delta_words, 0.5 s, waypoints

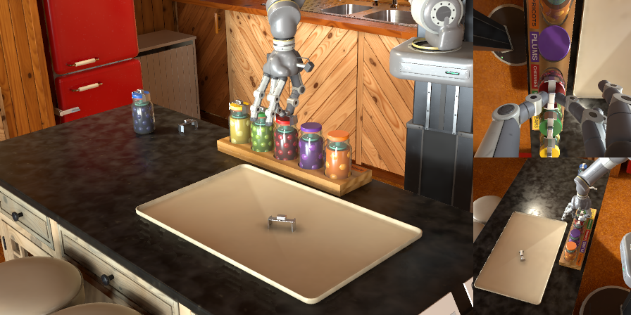R 110 637 1896, 0 100 0, -75 0 -66, 9, tips 0 -19 176, 30 94 176, 0 14 178, -30 94 177. Base. Camera 816, -2 38 92, 100 5 0

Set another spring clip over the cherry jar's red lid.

R down 6 tipaway 0 close 9t500503499i500512494m500495498r500512494 B500500500
